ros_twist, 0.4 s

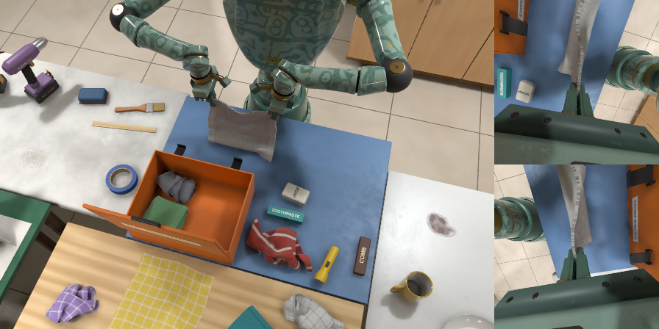R 360 -154 197, -1 17 -98, 100 0 -1, 3. L 363 55 199, 0 -14 -99, -100 0 0, 3. Base. Camera 1169 197 1368, -46 -14 -88, -25 97 -2

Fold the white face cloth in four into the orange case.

right_twist: {linear: {x: 0.071, y: 0.000, z: 0.066}, angular: {x: 0.00, y: 0.00, z: 0.00}}
right_gripper: {position: 0.000}
left_twist: {linear: {x: 0.071, y: 0.000, z: 0.067}, angular: {x: 0.00, y: 0.00, z: 0.00}}
left_gripper: {position: 0.000}
cmd_vel: {linear: {x: 0.000, y: 0.000}, angular: {z: 0.000}}
